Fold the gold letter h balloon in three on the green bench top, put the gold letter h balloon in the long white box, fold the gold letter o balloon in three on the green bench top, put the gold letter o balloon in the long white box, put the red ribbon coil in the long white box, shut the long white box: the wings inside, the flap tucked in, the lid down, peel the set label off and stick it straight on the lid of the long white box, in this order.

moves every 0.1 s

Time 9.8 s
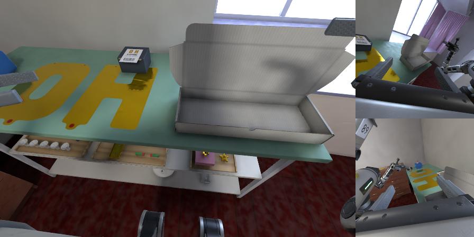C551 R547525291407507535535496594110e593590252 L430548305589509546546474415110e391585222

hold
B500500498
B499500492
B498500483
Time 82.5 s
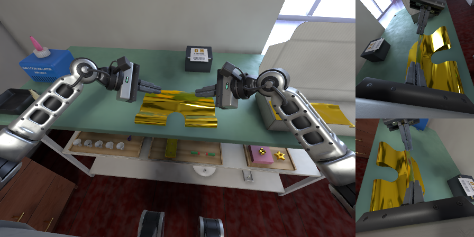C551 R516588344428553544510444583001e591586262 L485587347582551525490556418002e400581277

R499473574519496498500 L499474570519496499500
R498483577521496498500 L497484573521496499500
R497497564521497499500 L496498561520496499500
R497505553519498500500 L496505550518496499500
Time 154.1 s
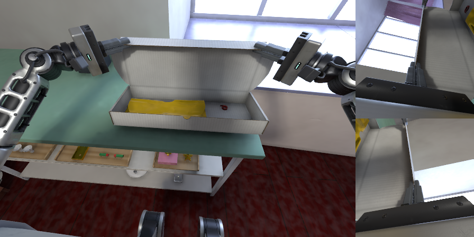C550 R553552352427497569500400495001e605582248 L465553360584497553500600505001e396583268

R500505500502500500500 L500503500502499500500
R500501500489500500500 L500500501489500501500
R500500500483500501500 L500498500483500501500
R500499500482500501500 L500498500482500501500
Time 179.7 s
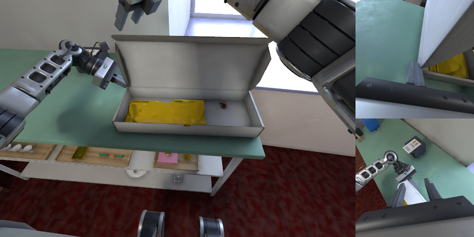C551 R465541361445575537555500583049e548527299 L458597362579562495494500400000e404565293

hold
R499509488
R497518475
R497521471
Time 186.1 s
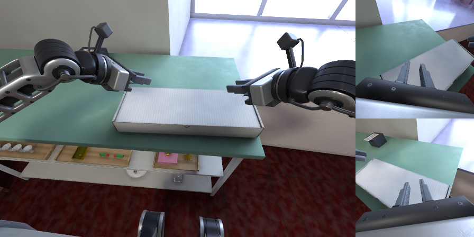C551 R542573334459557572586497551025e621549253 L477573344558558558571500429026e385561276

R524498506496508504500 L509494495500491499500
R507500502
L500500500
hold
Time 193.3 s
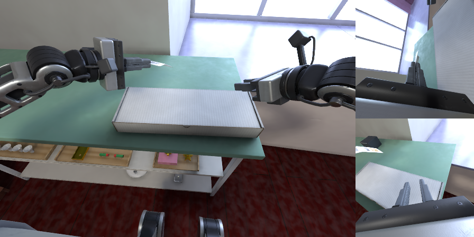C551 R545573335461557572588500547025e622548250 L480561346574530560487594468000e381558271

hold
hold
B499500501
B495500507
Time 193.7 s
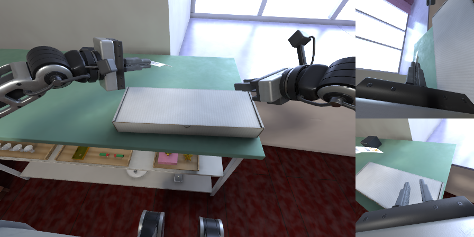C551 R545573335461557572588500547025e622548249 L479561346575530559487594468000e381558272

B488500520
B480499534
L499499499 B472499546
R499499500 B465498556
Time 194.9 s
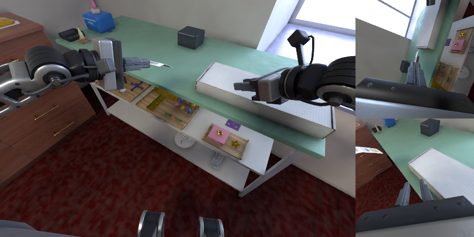C550 R545572336461557572588500547025e623548250 L479561346575530559487594468000e382558274

L502501501 B484499528
R501501500 B492500514
R502500500 L502501501
hold
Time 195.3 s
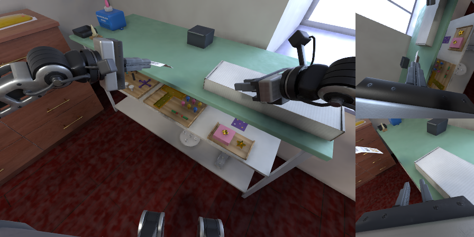C551 R545573335461557572588500547025e622548250 L480561346575530559487594468000e381558271

hold
R500500500
hold
hold
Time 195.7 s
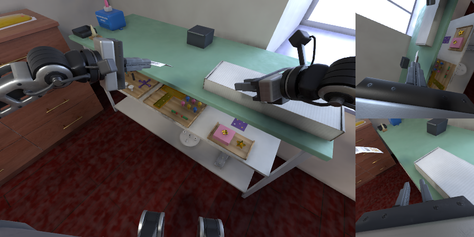C551 R545573335461557572588500547025e622548250 L480561346575530559487594468000e381558271

R515500502 L522502500500501500500
R529500504499499499500 L544505500501503499500
R535500505499498499500 L553505501501504499500
R535499505499498500500 L552505501501503500500
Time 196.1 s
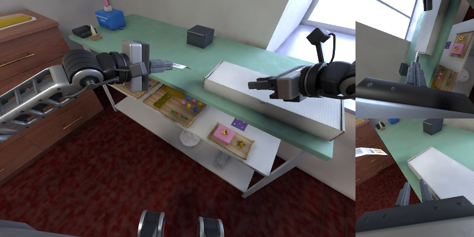C551 R557573337460559571587500549025e625545243 L498563346577529556486594470000e393568280

R535499505499498500500 L551505500501503500500
R534500506499498499503 L551505500501503499500
R534500505 L551506500501503499500
R534500505499499499500 L551506500501503499500
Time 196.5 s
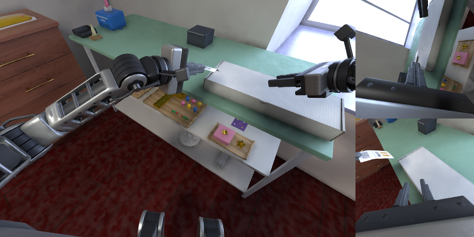C551 R573572339459560569586500551028e627541236 L521565345580527553486595472000e413577290

R534501505499499499500 L551505500502503499500
R534501505499498499500 L550505500501504499500
R534500505499498499500 L550505500501504500500
R534500505499499499500 L550505500501503500500
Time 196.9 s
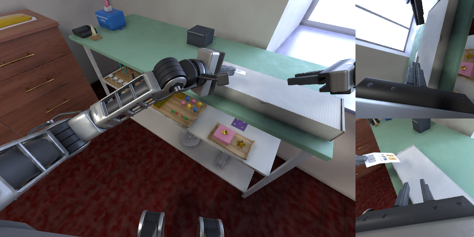C551 R588573341458562567585500553028e627540234 L544568345583526549485596475000e432580295

R534500505499499499500 L551506500501503499500
R534500505499498499500 L551506500502503499500
R534500505498498499500 L550506501501503499500
R534500505 L550506501501503499500
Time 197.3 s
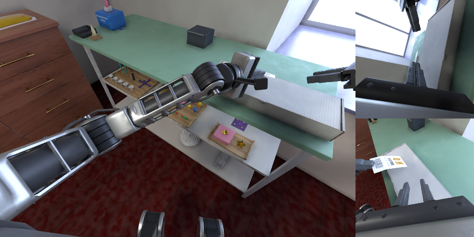C551 R604572343457563564583500555028e627541235 L567570345586524545485596477000e452579296

R534500505499499499500 L550505501501504499500
R531500504499498499500 L546505500501503499500
R519500503 L527503501
L508501501500501500500
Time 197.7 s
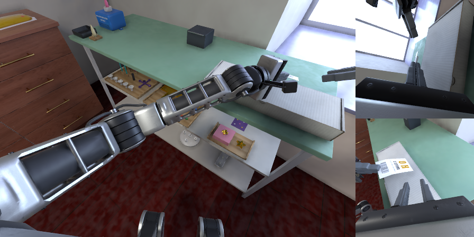C551 R614573344456564563582500557028e626542239 L582572344588523543485597479000e468573296

hold
hold
R495503504 L500516500
R486507510e498501507 L499530499
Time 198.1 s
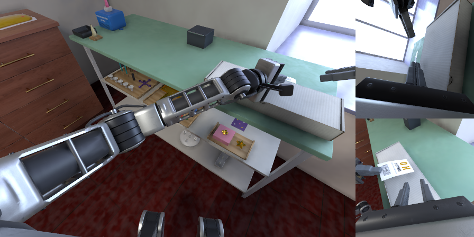C550 R612573346457564563582500557028e626542239 L582577345588523542485596479000e468574296

R475512518e496503515 L499529499
R469516524 L498520499
R469519523 L498518499
R474519519 L499516499
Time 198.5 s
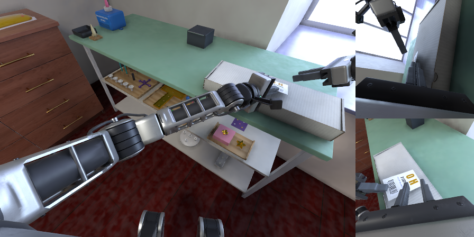C551 R599581355456564563582500557028e623545247 L582586344588523542485597479000e467578293

R485512510 L500510499
hold
L500500500
hold
L500500500
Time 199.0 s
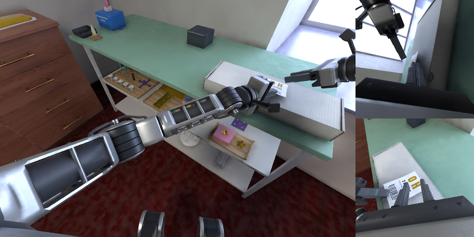C551 R597583357457564563582500557028e622547250 L582588344588523542485597479000e467578292

hold
R495505504
R486515510
R484521511
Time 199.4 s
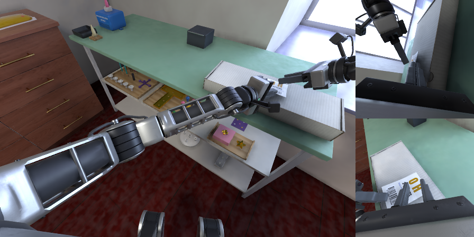C551 R593587360456564563582500557028e621548252 L582588344588523542485597479000e467578292

R491520506
R498513501
R500507500
hold
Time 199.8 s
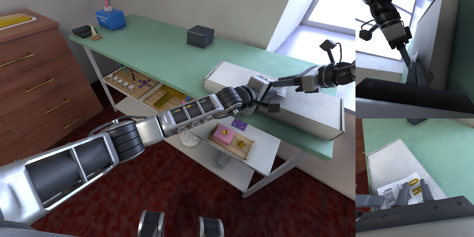C550 R592590361456564564582500557028e620551254 L582588344588523542485596478000e468579292

hold
R500505498
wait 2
L500499500501500500510
L500499500501500500512
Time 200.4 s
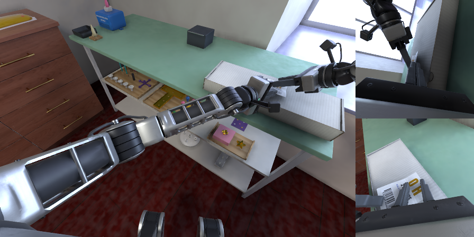C550 R592591361456564564582500557028e620551254 L582588344588523542485597479008e468579292

L500499500500500500500
L498499499
L488497496
L477495492499500501500
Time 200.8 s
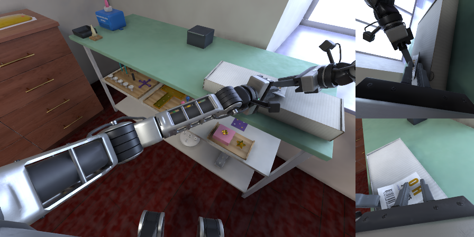C550 R592591361456564564582499557028e620551254 L580586343588523542485597479012e465580292

L468490493495500503500
L463484498492500505500
L459480503490500508500
L457478506487500509500
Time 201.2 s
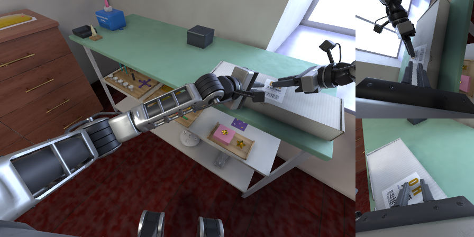C550 R592591361457564564582499557028e620551254 L564580342585534540477592469012e451579297

L456477506486500510500
L458478505487501510500
L474486503492501506500
L492495501
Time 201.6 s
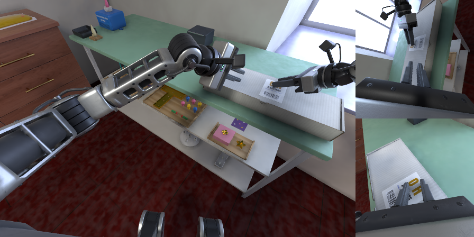C550 R592591361457564564582499557028e620551254 L547571344580550532466582455012e440569304

hold
hold
hold
hold
L501500502
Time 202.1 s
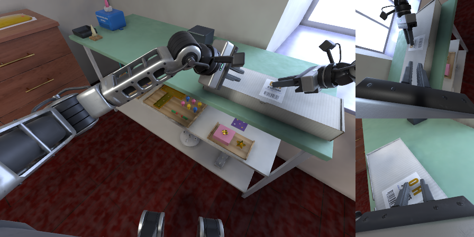C550 R592591361457564564582499557028e620551254 L547571344580551532466582454012e440569304

hold
hold
L500501501
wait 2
R494494490
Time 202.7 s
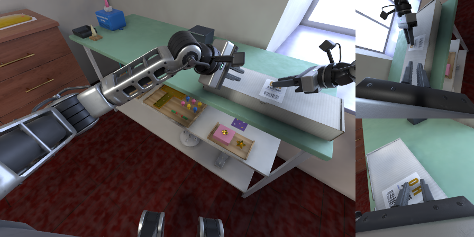C550 R592591360457564563582500557028e620551254 L547571344580551532466582454012e440568304

R487486480
R483488476
R483500476
R488510483
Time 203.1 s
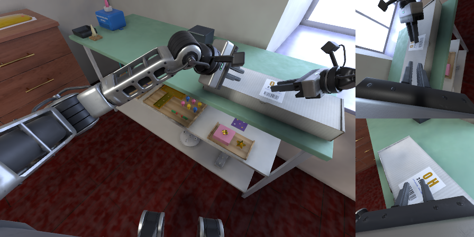C551 R585588350457564563582500557028e624547246 L547571344580551532466582454012e440568304

R494514491
R497510496
R499503499
hold
hold
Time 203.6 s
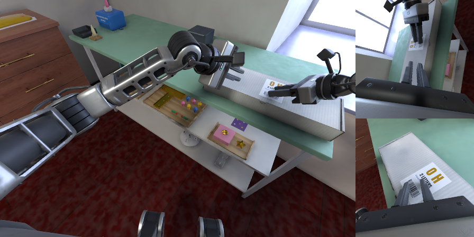C550 R584591349457564563582500557028e624548244 L547571344580551532466582454012e440568304

R506483493
R513466484499500500511 L500500500499500500516
R519463476
R522471470500500500510 L500500500500500500532
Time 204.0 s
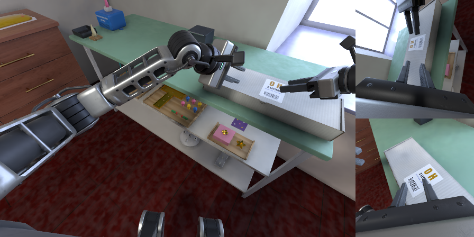C551 R589580342457565563582500557039e626542237 L547571344580551531466582454028e440568304

R525476466
R526477464500500500510 L500500500500500500516
R527478464
R525479467
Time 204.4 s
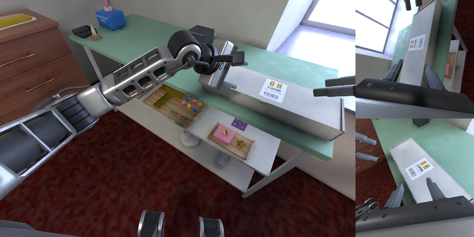C551 R598571328457565563583500556059e628533219 L547571344580551531466582454060e440568304

R515487480
hold
R500501500
hold
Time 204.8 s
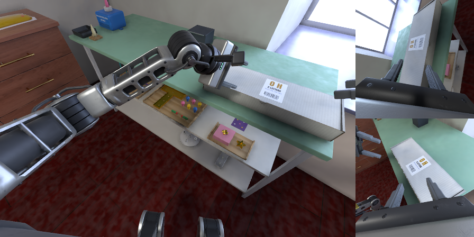C551 R604566321457565563583500556059e627530214 L547571344580551531466582454060e440568304

hold
hold
L500500499
R501500501
hold
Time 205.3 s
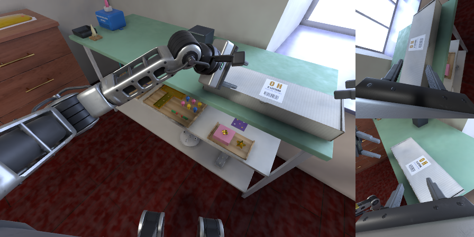C551 R604566321457565563583500556059e627530214 L547571344580551531466582454060e440568304

hold
hold
hold
hold
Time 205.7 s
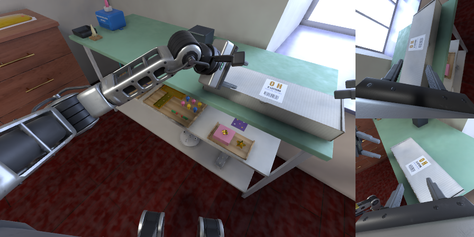C551 R604566321457565563583500556059e627530214 L547571344580551531466582454060e440568304

hold
hold
hold
hold
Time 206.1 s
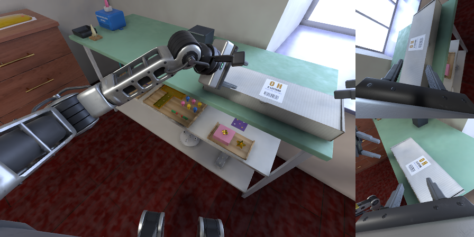C551 R604566321457565563583500556059e627530214 L547571344580551531466582454060e440568304

done
